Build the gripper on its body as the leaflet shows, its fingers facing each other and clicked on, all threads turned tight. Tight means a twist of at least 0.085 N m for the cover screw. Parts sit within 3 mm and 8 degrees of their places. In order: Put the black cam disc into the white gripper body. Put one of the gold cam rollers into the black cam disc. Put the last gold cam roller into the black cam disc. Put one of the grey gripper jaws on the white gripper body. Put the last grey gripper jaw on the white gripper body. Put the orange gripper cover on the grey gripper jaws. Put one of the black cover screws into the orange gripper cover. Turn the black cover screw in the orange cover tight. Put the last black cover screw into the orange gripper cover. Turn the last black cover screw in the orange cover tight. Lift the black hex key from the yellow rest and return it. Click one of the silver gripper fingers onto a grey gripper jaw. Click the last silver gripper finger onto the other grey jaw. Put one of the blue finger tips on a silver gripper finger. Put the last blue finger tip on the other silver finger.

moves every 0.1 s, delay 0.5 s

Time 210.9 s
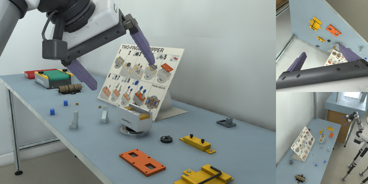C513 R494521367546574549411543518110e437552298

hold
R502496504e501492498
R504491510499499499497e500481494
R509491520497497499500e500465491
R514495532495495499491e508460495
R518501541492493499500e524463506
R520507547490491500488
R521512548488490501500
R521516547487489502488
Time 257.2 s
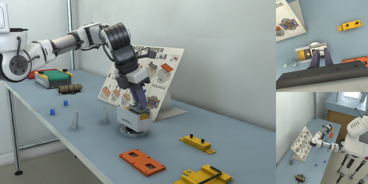C513 R504560448532592523558500419016e453506520

hold
hold
R500501500500500500510
R500501500500500500506
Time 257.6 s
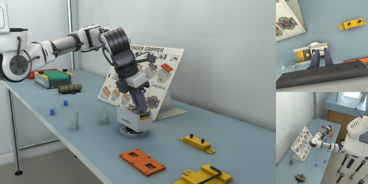C513 R503563449532592523557500418016e453508521

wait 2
R500495500
R500486500e498491499
R498479505e492488503
R494476515500500501500e483489509
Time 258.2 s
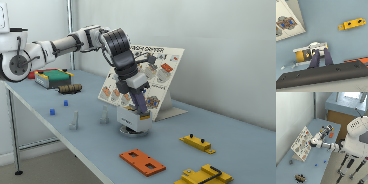C513 R503564449532592523557500418024e453509521

R487477528501501502500
R481481540502501503500
R478486548502502503503
R477489552502502503500e440495525
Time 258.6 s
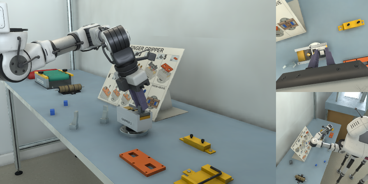C513 R503560449532592522557500418022e453507521

R476492554503502503504e434488520
R476493554503501503500e436493515
R477495553503501504500e442505513
R477495554503502504500e443511510
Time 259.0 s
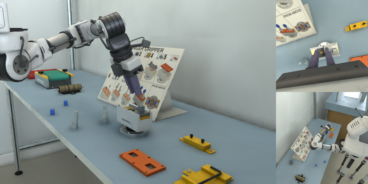C513 R497552461530592524556503417022e441504527

R477496554503502504500e446513506
R478497554502501503503e448515503
R479498554502501503500e452515500
R479498555503501503500e454512497
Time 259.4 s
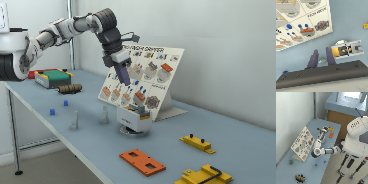C513 R488548483527593526554508416026e416503535

R478498555503502504500e458511495
R479498555503502504500e463511494
R480499555502501503500e467510493
R481499555502501503500e472508493
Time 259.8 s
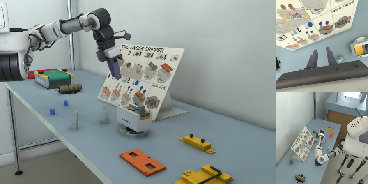C513 R478547505523593528551513415029e393508538

R481499556503501503500e476506493
R482499556503501503500e481506494
R483500556502501502500e485503494
R485500556502501502500
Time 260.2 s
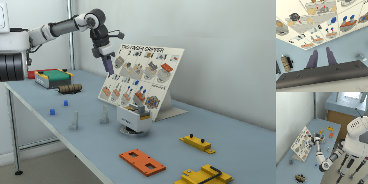C513 R469546527519593531548518414029e376514536

R486500555502501502500
R488500554502501502500
R490500551e502500501
R492500547e505498502
